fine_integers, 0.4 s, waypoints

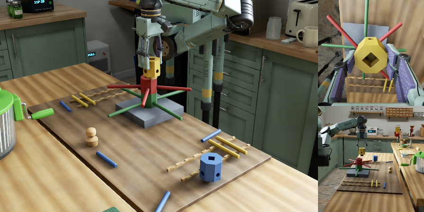R 578 69 227, 1 0 -100, 91 -41 1, 55. Base. Camera 1665 547 621, -84 -35 -43, -38 92 -1
57805,6918,22710,26352,17022,174,5534,0,0,0

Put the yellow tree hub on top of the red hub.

53942,4100,22030,26904,16237,-55,4658,-6,-3,0
